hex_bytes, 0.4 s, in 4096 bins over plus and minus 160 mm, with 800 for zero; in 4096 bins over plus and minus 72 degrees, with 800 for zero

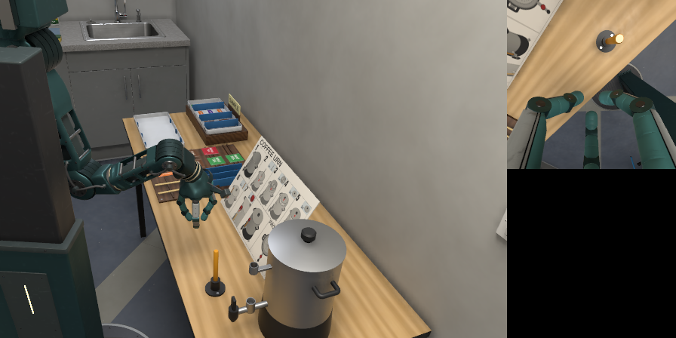R -114 774 969, 1 100 1, -82 1 -57, 26, tips 0 -22 153, 18 11 152, -18 11 153. Base. Camera 1734, 3 52 85, 100 -6 0

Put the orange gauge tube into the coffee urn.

800800800800800800D20800800800800800800800800800C2678667C
